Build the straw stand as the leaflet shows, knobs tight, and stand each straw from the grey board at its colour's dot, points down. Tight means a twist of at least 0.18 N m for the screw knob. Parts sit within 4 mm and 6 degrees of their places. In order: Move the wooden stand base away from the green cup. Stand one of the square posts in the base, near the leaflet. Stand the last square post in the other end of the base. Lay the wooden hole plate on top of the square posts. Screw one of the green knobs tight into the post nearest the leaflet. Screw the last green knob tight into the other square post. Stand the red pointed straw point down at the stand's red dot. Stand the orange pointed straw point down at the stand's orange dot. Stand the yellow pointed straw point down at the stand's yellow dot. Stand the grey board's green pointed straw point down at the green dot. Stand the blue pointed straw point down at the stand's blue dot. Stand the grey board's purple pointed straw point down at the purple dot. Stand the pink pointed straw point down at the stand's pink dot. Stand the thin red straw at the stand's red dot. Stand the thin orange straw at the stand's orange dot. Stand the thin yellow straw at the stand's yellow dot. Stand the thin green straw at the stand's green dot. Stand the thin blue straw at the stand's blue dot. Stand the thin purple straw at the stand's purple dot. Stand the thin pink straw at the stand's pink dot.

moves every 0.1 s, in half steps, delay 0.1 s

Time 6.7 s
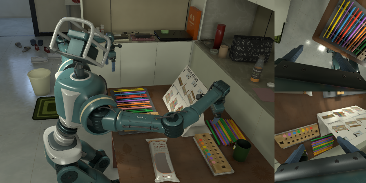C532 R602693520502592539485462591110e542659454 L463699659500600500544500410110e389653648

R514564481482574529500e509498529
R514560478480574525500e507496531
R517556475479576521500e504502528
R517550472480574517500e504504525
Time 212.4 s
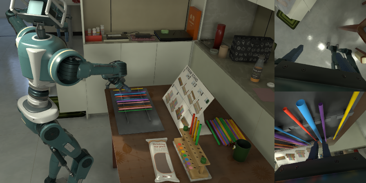C532 R499738647574565515481499598014e482663578 L373668708500600500566500424110e304623678

R497534497
R500528500
R499516501
R497506500
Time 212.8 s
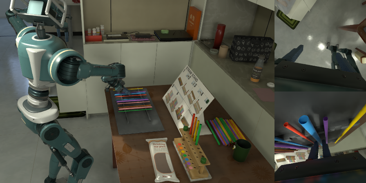C532 R499744646575565515481500598014e480667579 L373668708500600500566500425110e304623678

hold
hold
R501500499500500500494
hold
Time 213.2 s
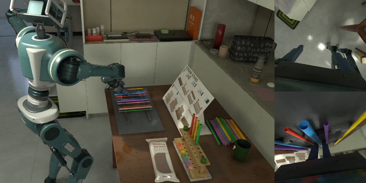C532 R498744646575565515481499598013e480667579 L373668708500600500566500424110e304623678

hold
hold
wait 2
R500482500
R503460497503502500500
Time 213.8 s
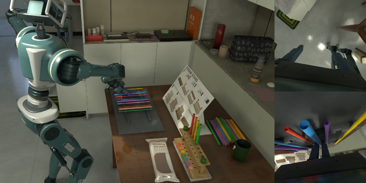C532 R499744646575565515481500598010e480667579 L373668708500600500566500425110e304623678

R509444481513512503500
R518436462524526506500e542462462
R529428440542542507500
R538420421553556510500
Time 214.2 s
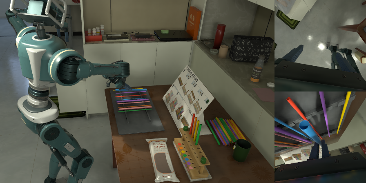C532 R502729638575565513500480598010e490659570 L373668708500600500566500424110e304623678

R544418411557560511500
R546418407559562509500
R548426401557560511500
R549438397553556510500e524480382
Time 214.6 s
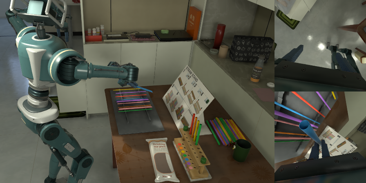C532 R512711618573567508543444571010e500654546 L373668708500600500566500424110e304623678

R552454391549552508500e513482377
R554464388546548509500e501486370
R556474386542544507500e488488369
R557480382537542506500e475488368
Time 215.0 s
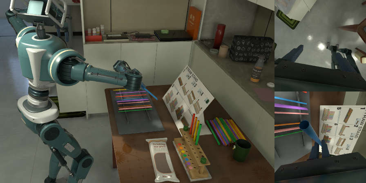C532 R522703597571570506564431533010e501651525 L373668708500600500566500424110e304623678

R556486383537538506500e463484373
R556486383537538506500e453480381
R554486385536538505500e447476391
R554486385534538506500
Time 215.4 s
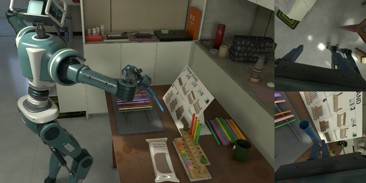C532 R535700571569572506572431492010e494648497 L373668708500600500566500424110e304623678

R556484383536538508500
R554484382537538506500
R554486385537538506500
R554486385537538506500
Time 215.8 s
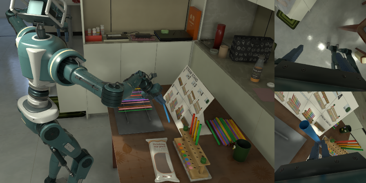C532 R549697543566575507566445449010e477641474 L373668708500600500566500424110e304623678

R556484383537538506500
R554486385537536506500
R554486385537538506500e467496476
R556484383536538508500e476502484
